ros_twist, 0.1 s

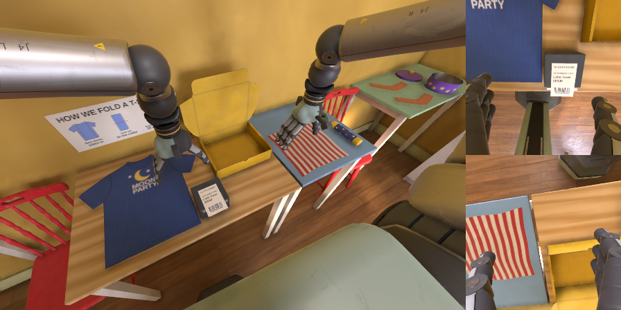R 470 -439 244, 0 0 -100, 0 100 0, 126, tips 0 -75 145, 23 74 147, 0 74 147, -23 74 147. L 485 -19 256, 0 0 -100, 0 -100 0, 126, tips 0 76 145, 23 -74 147, 0 -74 147, -23 -74 147. Base. Head -23 49. Camera 127 -36 688, 60 -25 -76, -39 -92 0

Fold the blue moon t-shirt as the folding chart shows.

right_twist: {linear: {x: 0.000, y: 0.000, z: 0.000}, angular: {x: 0.00, y: 0.00, z: 0.00}}
right_gripper: {position: 0.126}
right_thumb: {thumb_x: 0.000, thumb_y: 0.000, thumb_z: 0.000}
right_index: {index_x: 0.000, index_y: 0.000, index_z: 0.000}
right_middle: {middle_x: 0.000, middle_y: 0.000, middle_z: 0.000}
right_ring: {ring_x: 0.000, ring_y: 0.000, ring_z: 0.000}
left_twist: {linear: {x: 0.000, y: 0.000, z: 0.000}, angular: {x: 0.00, y: 0.00, z: 0.00}}
left_gripper: {position: 0.126}
left_thumb: {thumb_x: 0.000, thumb_y: 0.000, thumb_z: 0.000}
left_index: {index_x: 0.000, index_y: 0.000, index_z: 0.000}
left_middle: {middle_x: 0.000, middle_y: 0.000, middle_z: 0.000}
left_ring: {ring_x: 0.000, ring_y: 0.000, ring_z: 0.000}
cmd_vel: {linear: {x: -0.011, y: 0.162}, angular: {z: -0.21}}
head: {pan: 0.00, tilt: 0.00}
